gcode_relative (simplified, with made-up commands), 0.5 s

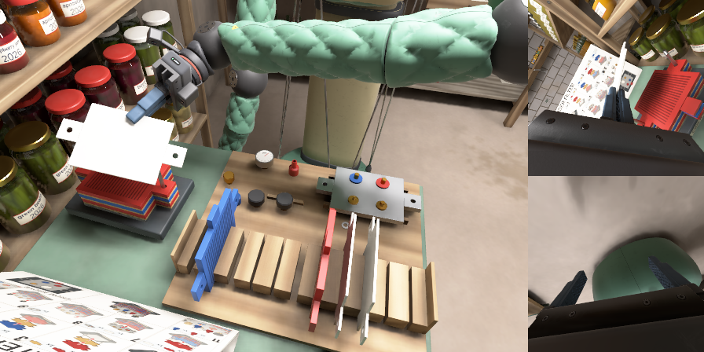R 267 -297 198, -36 34 -87, -87 -46 18, 110. L 747 -235 1057, 92 -31 -25, -35 -31 -89, 3. Base. Camera 1115 158 1441, -62 -25 -74, -37 93 -1

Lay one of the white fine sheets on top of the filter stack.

T1 G91 G1 X0.0 Y-0.3 Z-0.4
T2 G91 G1 X-13.0 Y-36.3 Z-62.2 A15.8 B-17.8 C-8.7 S0.3
